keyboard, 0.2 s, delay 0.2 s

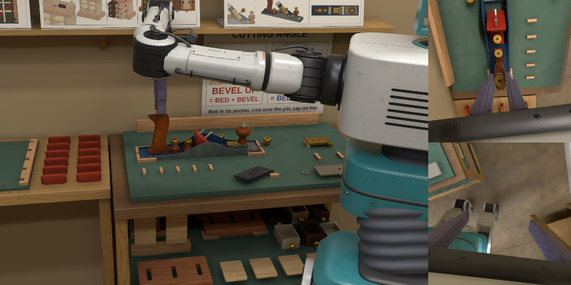R 682 380 1104, 0 100 0, 96 0 -27, 128. L -126 519 1329, 0 100 -1, 28 -1 -96, 23. Base. Camera 682, 2 42 91, 100 -4 0

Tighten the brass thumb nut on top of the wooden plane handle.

L> r1 z15
